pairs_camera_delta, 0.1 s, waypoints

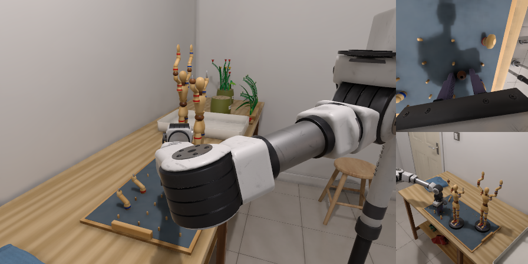R -51 218 743, 0 94 35, 100 3 -7, 34. Base. Camera 486, 1 -94 -34

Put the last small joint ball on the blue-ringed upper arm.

position x=+0 y=+1 z=+0 grip=-34 | base forward=+0 left=+0 turn_left=+0.0
